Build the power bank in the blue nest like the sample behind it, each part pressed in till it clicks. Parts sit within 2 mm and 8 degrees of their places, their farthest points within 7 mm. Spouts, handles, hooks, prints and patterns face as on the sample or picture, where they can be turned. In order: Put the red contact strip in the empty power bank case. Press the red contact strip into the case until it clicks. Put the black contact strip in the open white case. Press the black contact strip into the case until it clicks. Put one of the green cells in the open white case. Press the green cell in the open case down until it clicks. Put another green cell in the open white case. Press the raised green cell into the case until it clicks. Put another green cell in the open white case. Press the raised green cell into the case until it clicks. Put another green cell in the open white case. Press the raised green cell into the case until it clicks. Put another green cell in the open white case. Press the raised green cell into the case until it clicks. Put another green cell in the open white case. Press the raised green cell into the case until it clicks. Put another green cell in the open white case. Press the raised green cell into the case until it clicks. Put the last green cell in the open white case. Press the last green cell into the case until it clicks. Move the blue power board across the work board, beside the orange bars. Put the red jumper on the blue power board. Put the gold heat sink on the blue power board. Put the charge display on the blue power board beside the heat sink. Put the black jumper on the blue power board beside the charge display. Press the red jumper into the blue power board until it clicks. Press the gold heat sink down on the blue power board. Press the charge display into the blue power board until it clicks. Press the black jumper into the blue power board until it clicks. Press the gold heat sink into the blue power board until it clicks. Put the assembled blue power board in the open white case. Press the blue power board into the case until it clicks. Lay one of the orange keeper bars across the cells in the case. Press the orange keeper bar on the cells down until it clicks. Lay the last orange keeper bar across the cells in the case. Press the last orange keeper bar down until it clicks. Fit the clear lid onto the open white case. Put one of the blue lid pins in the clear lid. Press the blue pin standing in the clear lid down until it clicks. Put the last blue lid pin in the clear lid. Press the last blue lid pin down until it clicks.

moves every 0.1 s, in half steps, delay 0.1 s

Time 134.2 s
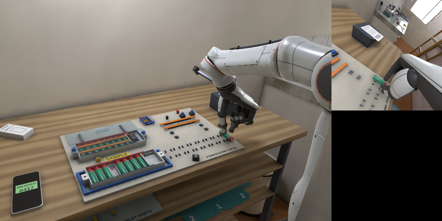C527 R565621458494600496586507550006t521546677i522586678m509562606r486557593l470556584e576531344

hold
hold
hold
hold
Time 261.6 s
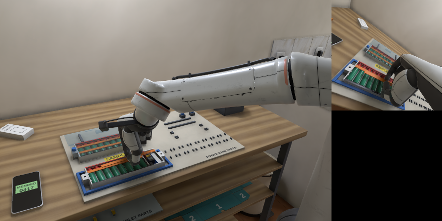C527 R477624407500600502462498592000t525553654i526578657m510563592r485560582l469558574e585531336

R485514476
R497508491
R501502497
hold
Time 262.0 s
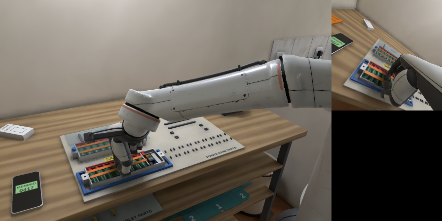C527 R474626402500600501461499592000t525553654i526578657m510563592r485560582l469558574e584531336

R500500500498500501500
hold
R503500501
R503502501499500503500
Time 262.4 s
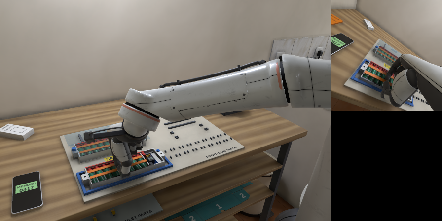C527 R474626401500600500461500592000t525553654i526578657m510563592r485560582l469558574e583531336

R501508504
R501508502498500501500
R502506499
R500502500498500501500
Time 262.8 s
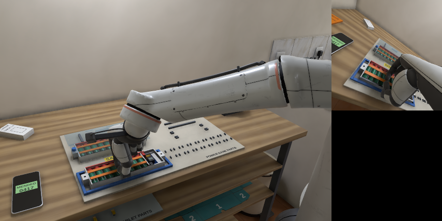C527 R474628402499600499461500592000t525553654i526578657m510563592r485560582l469558574e583531337

R500502500496500499500
R498502501494500496500
R499502503494500496500
R499502504495500498500
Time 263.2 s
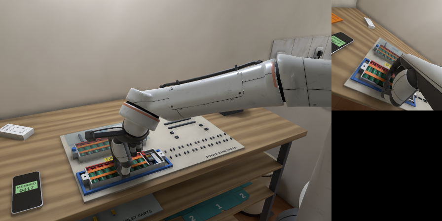C527 R474629402501600496461503592000t524553654i527578657m510563592r485560582l469558574e581531337

R499502504495500498500
R502502499
R503502497
hold
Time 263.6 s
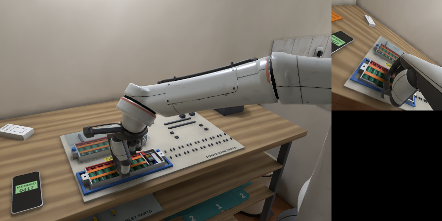C527 R474628402502600493462507592000t524552654i527577657m510563592r485560582l469558574e580531338

R502502499
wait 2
Rt501502499i500499499
Rt500499500i500499500
Ri500501500
Rt500498500i500502500
